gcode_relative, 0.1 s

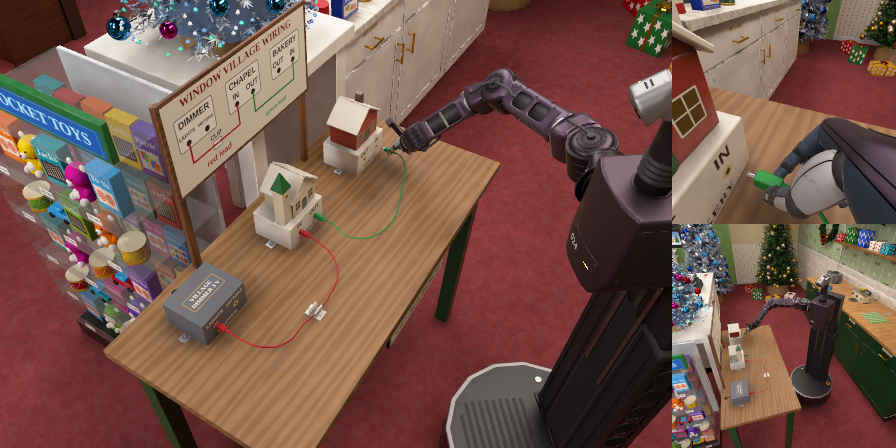R 372 -658 46, 51 -26 -82, -62 -77 -14, 2, tips 13 28 104, 13 49 105, 6 37 53, -9 36 47, -19 36 42. Base. Camera 650 688 1189, -5 -68 -73, -100 8 0

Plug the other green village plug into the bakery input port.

G91 G1 X0.0 Y0.0 Z0.0 A0.0 B0.0 C0.0 S0.0
